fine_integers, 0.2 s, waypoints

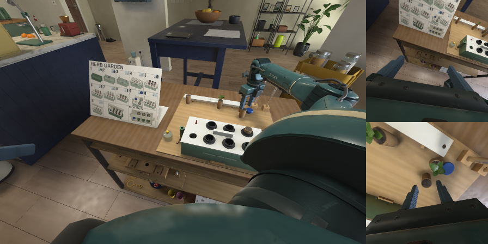R 388 -662 93, -1 -1 -100, -18 -98 1, 46. L 429 149 319, 50 -51 -70, -71 -71 1, 110. Base. Head -35 44. Camera 97 -47 532, 59 -42 -69, -58 -82 0
38813,-66192,9321,31199,-2862,-133,4575,42870,14895,31915,24507,-10110,10169,11000,0,0,0,-6129,7599

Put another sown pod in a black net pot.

38865,-66119,8121,31269,-3000,-70,4576,42878,14890,31915,24507,-10110,10169,11000,1,6,2,-6124,7598
